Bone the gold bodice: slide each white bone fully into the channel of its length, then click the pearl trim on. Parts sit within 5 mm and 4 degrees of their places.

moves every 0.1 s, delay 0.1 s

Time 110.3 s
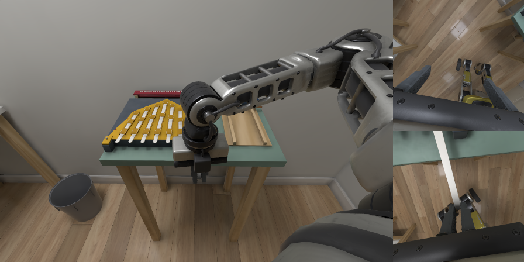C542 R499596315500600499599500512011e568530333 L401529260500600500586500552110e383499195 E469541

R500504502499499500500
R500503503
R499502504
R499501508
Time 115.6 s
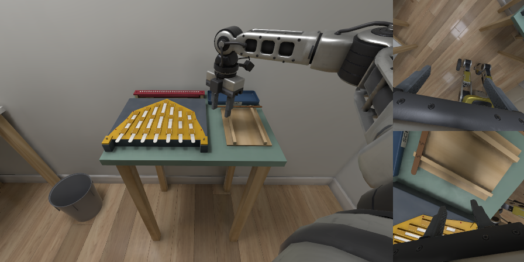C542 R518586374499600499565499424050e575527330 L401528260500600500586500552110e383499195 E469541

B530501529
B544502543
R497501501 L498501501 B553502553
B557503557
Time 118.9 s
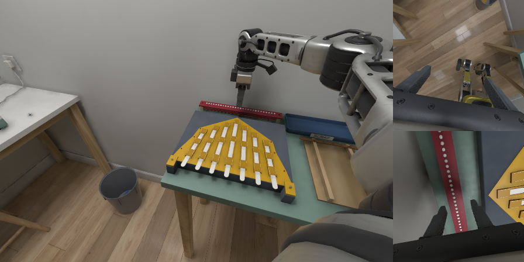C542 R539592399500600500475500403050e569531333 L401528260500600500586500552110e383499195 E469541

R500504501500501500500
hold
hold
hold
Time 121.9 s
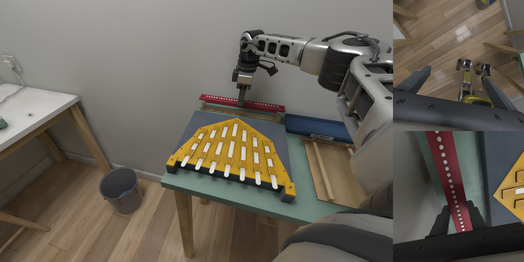C542 R540591400500600500472500404036e568532333 L401528260500600500586500552110e383499195 E469541

R500489500
hold
R500499500
hold
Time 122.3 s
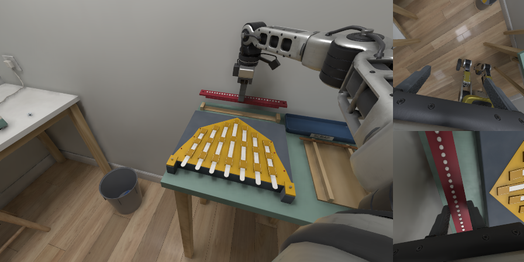C542 R540587400500600500472500404036e568530333 L401528260500600500586500552110e383499195 E469541

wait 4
R501500499
hold
hold
hold
R498500494e506495497
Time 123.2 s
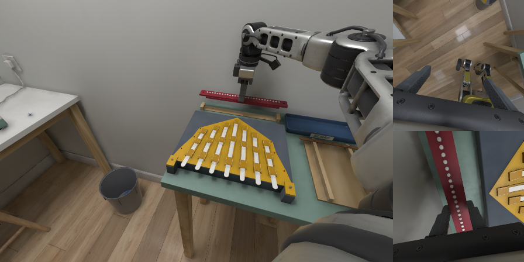C542 R541587399500600500472500404036e569530333 L401528260500600500586500552110e383499195 E469541

R495500485
R491499472
R489499461
R486500452
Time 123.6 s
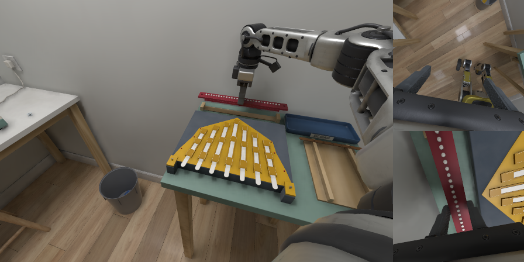C542 R539587393500600501472501404036e574528330 L401529260500600500586500552110e383499195 E469541

R485500448
R484500446
R484500446
R484499447
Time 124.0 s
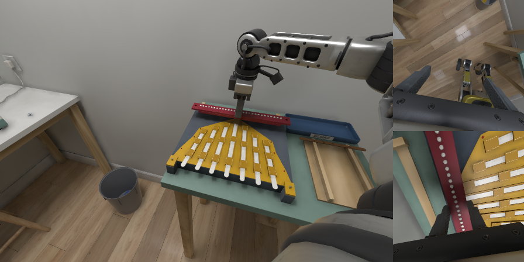C542 R532587372500600501472501404036e586529324 L401529260500600500586500552110e383499195 E469541

R484499447
R484500447
R484500446
R484500446
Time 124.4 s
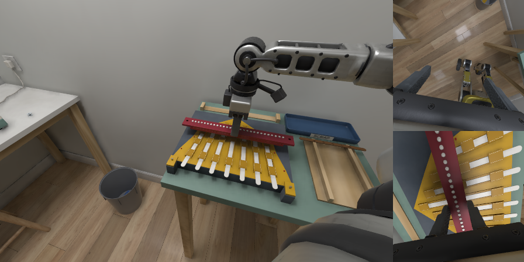C542 R525587349500600501472501404036e591530320 L401529260500600500586500552110e383499195 E469541

R484500448e498496502
R486501453
R488503460
R492505473
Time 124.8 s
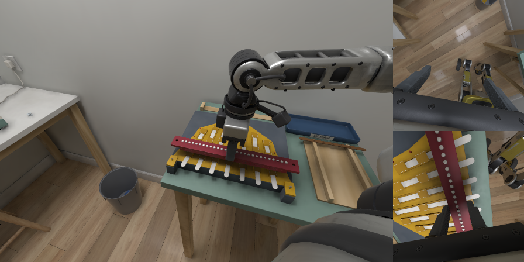C542 R519587327500600501472501404036e591529320 L401529260500600500586500552110e383499195 E469541

R495506485
R498506494
R499504499
R500502500
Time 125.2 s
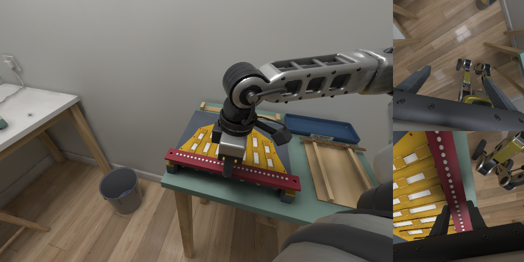C542 R517590319500600500472500404036e588529322 L401529260500600500586500552110e383499195 E469541

hold
hold
hold
R500501501
R500502501
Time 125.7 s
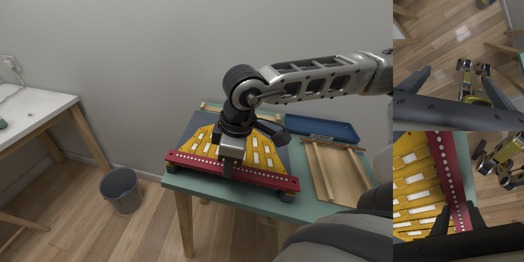C542 R517590319500600500472500404036e588529322 L401529260500600500586500552110e383499195 E469541

R500504500
R500506500
R501508500
R501508500
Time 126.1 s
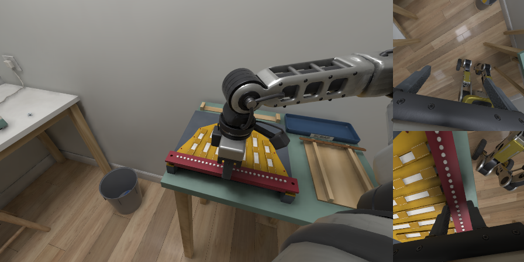C542 R517593320500600500472500404036e588530322 L401529260500600500586500552110e383499195 E469541

R500508500
R500508500
R500508500500500499500
R500509500
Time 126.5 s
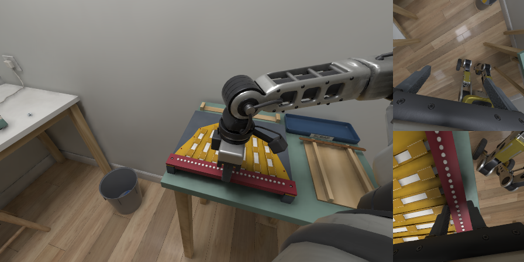C542 R517595320500600500472500404036e588531322 L401529260500600500586500552110e383499195 E469541

R500511500
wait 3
R500509500
R500507500
R500504500
R500501500
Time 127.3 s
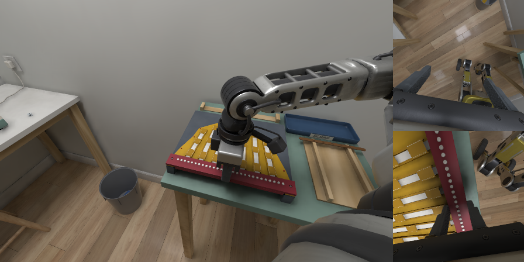C542 R517595320501600501472501404036e588531323 L401529260500600500586500552110e383499195 E469541

R500499500
R500498500
hold
hold
R500498500499500500510
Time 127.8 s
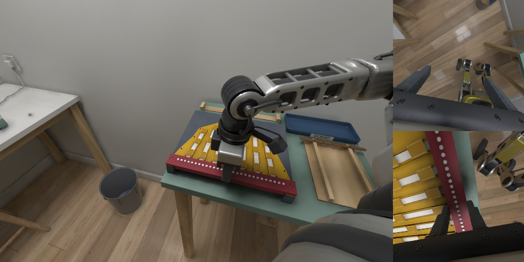C542 R517595320500600501472501404036e588531323 L401528260500600500586500552110e383499195 E469541

hold
hold
hold
R500498500
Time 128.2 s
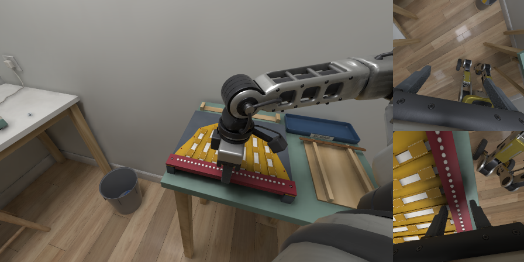C542 R517595320500600500472500404046e588531323 L401529260500600500586500552110e383499195 E469541

R500493500
R500485500
R500475500
R500468500500499500540
